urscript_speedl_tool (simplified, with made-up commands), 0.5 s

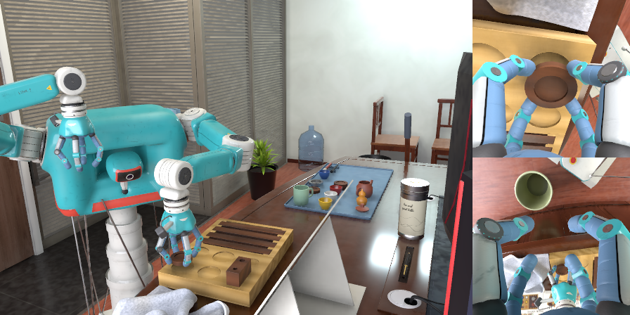R -414 284 1028, 0 100 1, 98 0 21, 51, tips 0 -32 123, 32 0 123, 0 32 123, -32 0 123. L -153 497 909, 1 100 0, -88 1 -48, 48, tips 0 30 123, 30 0 123, 0 -31 123, -31 0 122. Base. Camera 564, -1 26 96, 100 3 0

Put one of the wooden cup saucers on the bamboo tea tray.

right: speedl(in_tool([0.000, 0.000, 0.000, 0.00, 0.00, 0.00]), a=5)
right: rq_move(152)
right: set_thumb([0.000, 0.000, 0.000])
right: set_index([0.000, 0.000, 0.000])
right: set_middle([0.000, 0.000, 0.000])
right: set_ring([0.000, 0.000, 0.000])
left: speedl(in_tool([0.003, 0.004, 0.008, 0.00, 0.00, 0.00]), a=5)
left: rq_move(188)
left: set_thumb([0.000, 0.000, 0.000])
left: set_index([0.000, 0.000, 0.000])
left: set_middle([0.000, 0.000, 0.000])
left: set_ring([0.000, 0.000, 0.000])
set_base([0.000, 0.000, 0.000])
